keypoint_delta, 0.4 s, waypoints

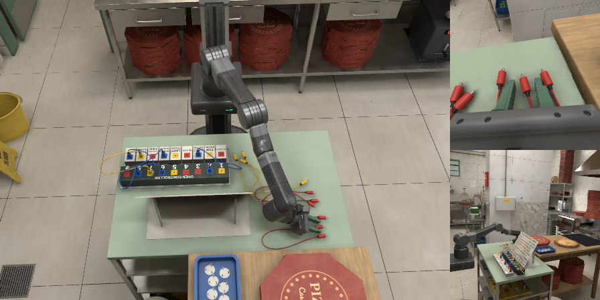R 357 1520 706, 82 58 -3, -4 0 -100, 32. Base. Camera 1536, -1 81 58, 100 1 0

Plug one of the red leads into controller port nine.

R501499501498503467500503531 B500500500
